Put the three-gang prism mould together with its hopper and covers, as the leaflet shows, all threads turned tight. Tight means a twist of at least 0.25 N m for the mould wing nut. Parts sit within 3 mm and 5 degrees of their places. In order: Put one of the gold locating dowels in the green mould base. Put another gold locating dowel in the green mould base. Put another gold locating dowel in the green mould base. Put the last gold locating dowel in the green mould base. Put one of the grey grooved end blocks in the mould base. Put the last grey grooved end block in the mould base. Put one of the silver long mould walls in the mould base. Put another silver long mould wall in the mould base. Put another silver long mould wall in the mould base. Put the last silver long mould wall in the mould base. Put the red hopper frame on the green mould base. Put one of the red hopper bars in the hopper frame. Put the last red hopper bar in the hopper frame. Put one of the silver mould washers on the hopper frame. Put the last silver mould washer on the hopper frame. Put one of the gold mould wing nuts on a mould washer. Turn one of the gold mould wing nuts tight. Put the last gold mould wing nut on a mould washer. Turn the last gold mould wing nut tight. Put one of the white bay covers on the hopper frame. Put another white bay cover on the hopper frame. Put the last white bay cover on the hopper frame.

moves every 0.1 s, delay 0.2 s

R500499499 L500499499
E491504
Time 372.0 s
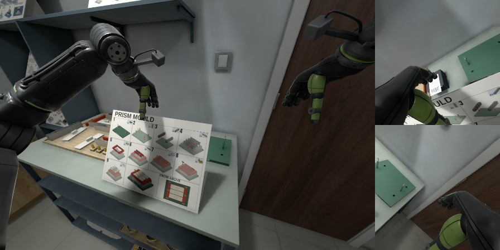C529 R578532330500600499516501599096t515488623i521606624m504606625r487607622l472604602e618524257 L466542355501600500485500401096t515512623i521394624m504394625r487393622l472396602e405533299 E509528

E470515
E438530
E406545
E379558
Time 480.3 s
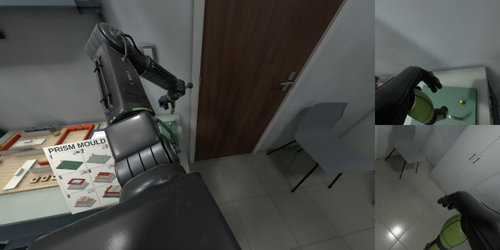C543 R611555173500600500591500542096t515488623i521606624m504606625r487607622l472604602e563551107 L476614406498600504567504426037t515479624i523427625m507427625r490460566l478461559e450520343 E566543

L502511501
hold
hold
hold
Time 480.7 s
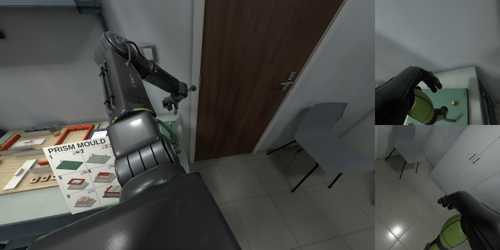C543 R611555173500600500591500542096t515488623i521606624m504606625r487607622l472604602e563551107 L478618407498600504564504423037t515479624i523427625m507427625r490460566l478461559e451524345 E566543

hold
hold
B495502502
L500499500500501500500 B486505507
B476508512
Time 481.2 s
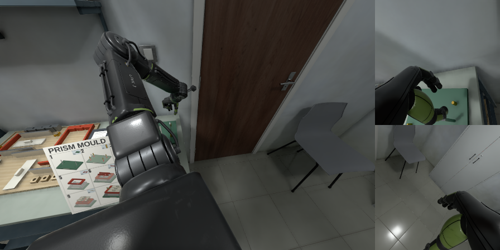C543 R611555173500600500591500542096t515488623i521606624m504606625r487607622l472604602e562551107 L477618407498600504564504423037t515479624i523427625m507427625r490460566l478461559e450524345 E566543

L494499499 B467512517
B458515521
B450517525
B445519528
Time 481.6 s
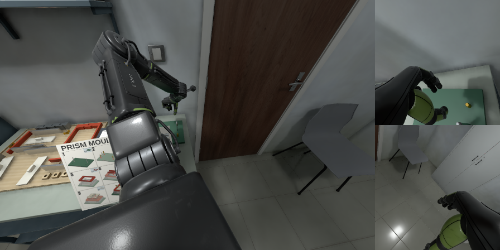C543 R611555172500600500591500542096t515488623i521606624m504606625r487607622l472604602e561552107 L476618407498600504563505423037t515479624i523427625m507427625r490460566l478461559e449523345 E566543

B441520529
B439520530
B439520530
B441520530
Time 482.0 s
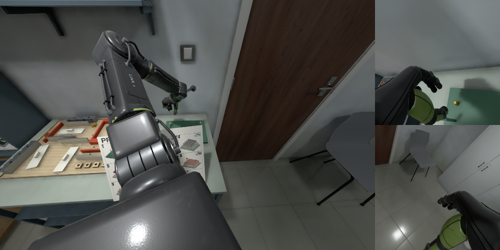C543 R611555173500600500591500542096t515488623i521606624m504606625r487607622l472604602e562551107 L477618407498600504563504423037t515479624i523427625m507427625r490460566l478461559e451523344 E566543

B445519528
B450517525
B457515521
B465512518
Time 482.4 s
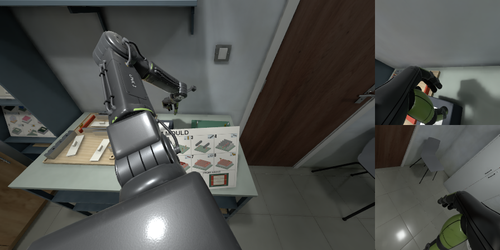C543 R612554173500600500591500542096t515488623i521606624m504606625r487607622l472604602e564551107 L478618407498600504563504423037t515479624i523427625m507427625r490460566l478461559e452524345 E566543

B474509513
B485506508
B494503503
B494504503
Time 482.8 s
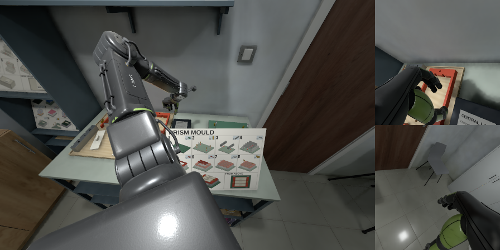C543 R612554173500600500591500541096t515488623i521606624m504606625r487607622l472604602e564551108 L479618407498600504563504423037t515479624i523427625m507427625r490460566l478461559e452524345 E566543

B488510508
B479518513
B471525518
B463531522
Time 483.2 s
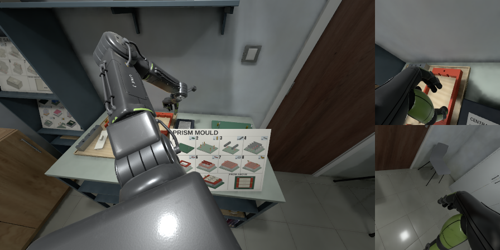C543 R611556173499600500591501542096t515488623i521606624m504606625r487607622l472604602e559551108 L476618407497600504563505423037t515479624i523427625m507427625r490460566l478461559e448524346 E566543

B457535526
B453538528
B451539530
B450540531
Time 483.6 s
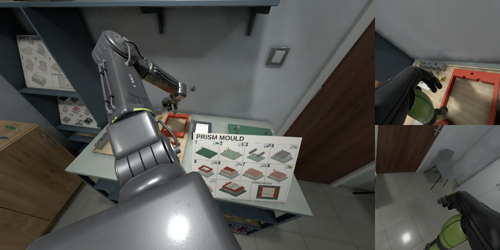C543 R611554173500600500591500542096t515488623i521606624m504606625r487607622l472604602e560551109 L477618407498600504564504423037t515479624i523427625m507427625r490460566l478461559e446523345 E566543

B450541531
B452539529
B455536527
B459533524
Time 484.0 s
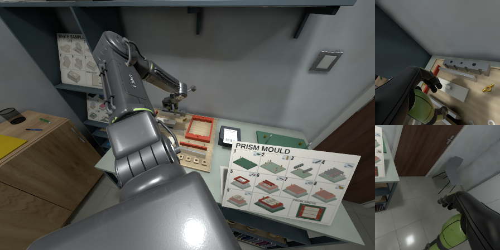C543 R612555173500600500591500542096t515488623i521606624m504606625r487607622l472604602e561551109 L478618407498600504563504423037t515479624i523427625m507427625r490460566l478461559e446524345 E566543

B466528521
B473522517
B481516512
B490509506
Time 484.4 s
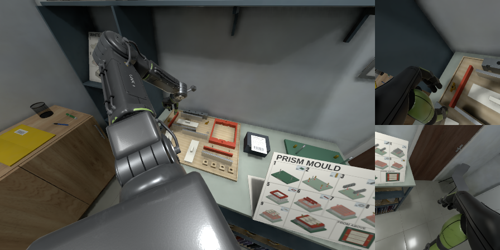C543 R612554172500600500591500542096t515488623i521606624m504606625r487607622l472604602e563552107 L478618407498600504563504423037t515479624i523427625m507427625r490460566l478461559e450523344 E566543

hold
hold
hold
hold
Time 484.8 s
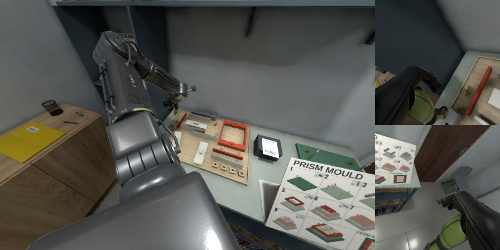C543 R612555172500600500591500542096t515488623i521606624m504606625r487607622l472604602e563551107 L478618407498600504563504423037t515479624i523427625m507427625r490460566l478461559e452524345 E566543

hold
hold
hold
hold
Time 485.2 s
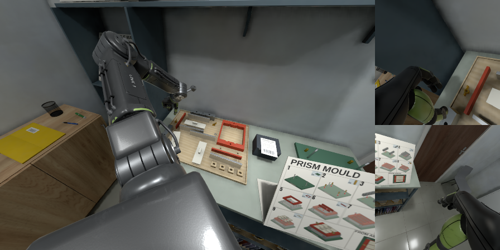C543 R611555173500600500591500542096t515488623i521606624m504606625r487607622l472604602e563551107 L477618407498600504563504423037t515479624i523427625m507427625r490460566l478461559e451524345 E566543

hold
L508499503500504500500
L515500508500508500500
L522501513499513500500
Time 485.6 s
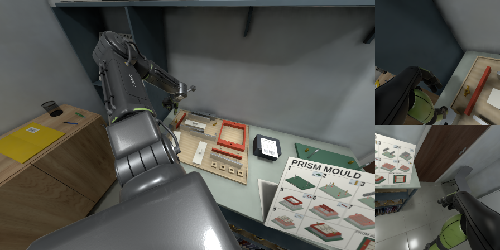C543 R611555173500600500591500542096t515488623i521606624m504606625r487607622l472604602e563551107 L479618408498600504562504421037t515479624i523427625m507427625r490460566l478461559e451524345 E566543

L529502516499516500500
L532503517500517500500
L532503517500518500500
L532503518499518500500
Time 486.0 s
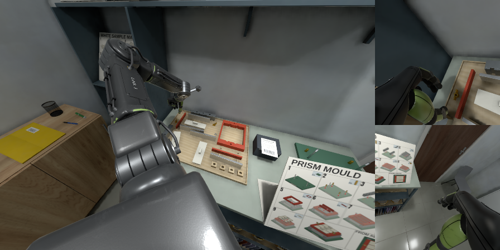C543 R611555173500600500591500542096t515488623i521606624m504606625r487607622l472604602e563551107 L489619414499600503545503411037t515479624i523427625m507427625r490460566l478461559e452531348 E566543

L533504518499518499500
L533505518500518499500
L532505518500518500500
L532507518500518500500
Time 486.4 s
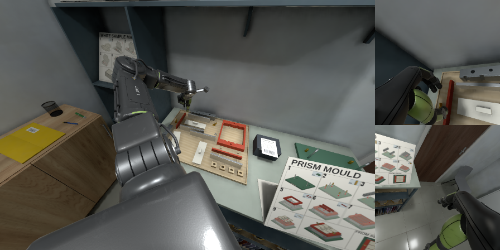C543 R611555173500600500591500542096t515488623i521606624m504606625r487607622l472604602e563551107 L505621423500600502516502401037t515479624i523427625m507427625r490460566l478461559e454545352 E566543

L532508517499518499500
L532510517499518500500
L533511517500517500500
L532516516500516500500
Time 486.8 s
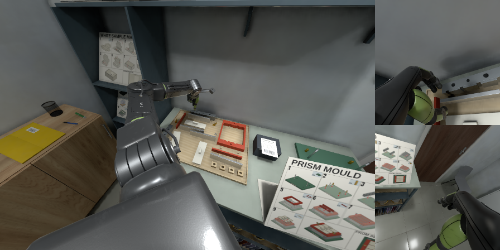C543 R611555173500600500591500542096t515488623i521606624m504606625r487607622l472604602e563551107 L519625431500600500488500401037t515479624i523427625m507427625r490460566l478461559e461569353 E566543

L528520514500515500500
L518521508501510500500
L507518502501504500500
L501510501m500497501
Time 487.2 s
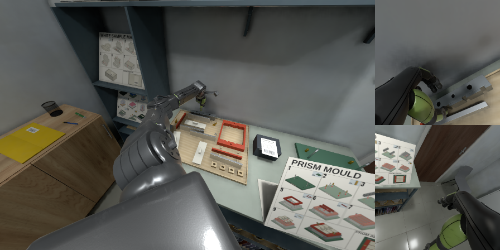C543 R611555173500600500591500542096t515488623i521606624m504606625r487607622l472604602e562551107 L530632437500600499469499405037t515479624i523427625m507428625r490460566l478461559e476579353 E566543

L500503501m500496501
hold
Lm500496500
hold
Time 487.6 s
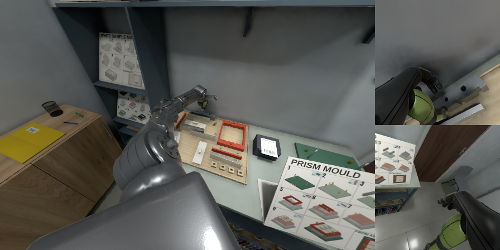C543 R611555173500600500591500542096t515488623i521606624m504606625r487607622l472604602e563551107 L531636437500600500467500406036t515479624i523427625m506429625r490460566l478461559e478581353 E566543

Lm500495500e500494502
Lm500495501e499489504
Lm500495501e499488504
Lm500495501e500488504
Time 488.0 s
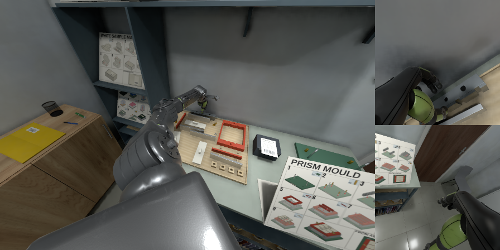C543 R611555173500600500591500542096t515488623i521606624m504606625r487607622l472604602e563551108 L531636437500600500467500406037t515479624i523427625m506429625r490460566l478461559e477579354 E566543

L500498502m500495500e501488503
Le501489502
Le501489502
Lm500494500
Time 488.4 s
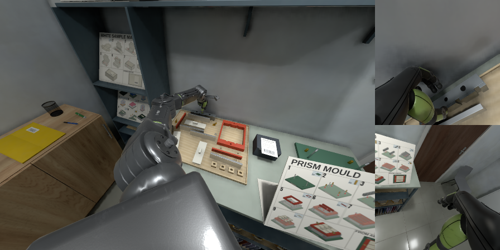C543 R611555173500600500591500542096t515488623i521606624m504606625r487607622l472604602e563551108 L531637437500600500467500406037t515479624i523427625m506428625r490460566l478461559e476574356 E566543

L501498502500500499500e501491502
Le502488503
L500497502m500493501
L500497502499500500500e502494501
